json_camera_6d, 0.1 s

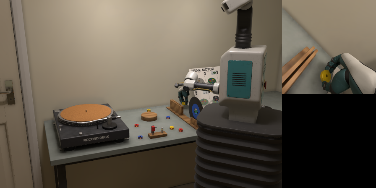R 300 56 2114, 16 93 34, -39 -26 88, 30, tips 15 22 124, 24 68 126, 7 67 126, -10 41 57, -22 41 52. Base. Camera 716, -1 -96 -29
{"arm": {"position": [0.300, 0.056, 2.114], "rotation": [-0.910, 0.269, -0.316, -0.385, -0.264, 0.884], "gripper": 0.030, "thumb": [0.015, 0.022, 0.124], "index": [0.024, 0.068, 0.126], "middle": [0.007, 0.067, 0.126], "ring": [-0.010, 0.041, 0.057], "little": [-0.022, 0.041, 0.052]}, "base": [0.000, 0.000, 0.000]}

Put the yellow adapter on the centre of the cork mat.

{"arm": {"position": [0.290, 0.019, 2.099], "rotation": [-0.875, 0.291, -0.386, -0.460, -0.253, 0.851], "gripper": 0.015, "thumb": [0.016, 0.040, 0.120], "index": [0.023, 0.060, 0.124], "middle": [0.006, 0.058, 0.123], "ring": [-0.010, 0.043, 0.056], "little": [-0.021, 0.041, 0.051]}, "base": [0.000, 0.000, 0.000]}
